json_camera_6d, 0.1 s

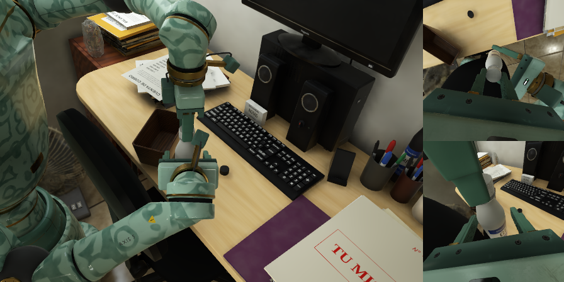R -54 34 752, -10 -30 95, 99 0 10, 72. L -51 -24 690, -7 73 68, 18 68 -71, 31. Camera 769, 6 -73 -68
{"right": {"position": [-0.054, 0.034, 0.752], "rotation": [0.029, -0.954, -0.298, 0.995, -0.002, 0.104], "gripper": 0.072}, "left": {"position": [-0.051, -0.024, 0.690], "rotation": [0.982, -0.077, 0.175, 0.180, 0.684, -0.707], "gripper": 0.031}}

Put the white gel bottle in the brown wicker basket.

{"right": {"position": [-0.054, 0.035, 0.753], "rotation": [0.028, -0.953, -0.302, 0.994, -0.005, 0.109], "gripper": 0.072}, "left": {"position": [-0.050, -0.025, 0.690], "rotation": [0.982, -0.078, 0.171, 0.178, 0.686, -0.706], "gripper": 0.021}}
